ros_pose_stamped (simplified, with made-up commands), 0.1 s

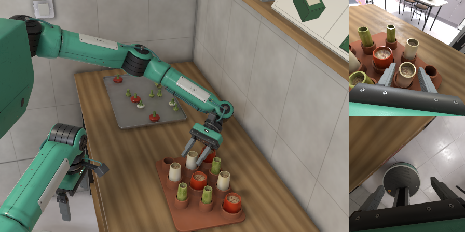R 396 -151 1040, 0 0 -100, 0 -100 0, 110. L 663 224 931, -39 -76 -52, -89 46 1, 54. Base. Camera 767 -844 1854, -13 81 -57, 98 19 5
right_pose: {position: {x: 0.3964, y: -0.1505, z: 1.0397}, orientation: {x: 1.000, y: 0.000, z: -0.001, w: 0.000}}
right_gripper: {position: 0.1100}
left_pose: {position: {x: 0.6631, y: 0.2236, z: 0.9308}, orientation: {x: 0.455, y: -0.743, z: 0.253, w: 0.420}}
left_gripper: {position: 0.0537}
base: {forward: 0.0000, left: 0.0000, turn_left: 0.000}

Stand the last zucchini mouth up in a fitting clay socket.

right_pose: {position: {x: 0.3965, y: -0.1504, z: 1.0397}, orientation: {x: 1.000, y: 0.000, z: -0.001, w: 0.000}}
left_pose: {position: {x: 0.6633, y: 0.2253, z: 0.9575}, orientation: {x: 0.455, y: -0.743, z: 0.253, w: 0.420}}
base: {forward: -0.0001, left: 0.0000, turn_left: 0.000}
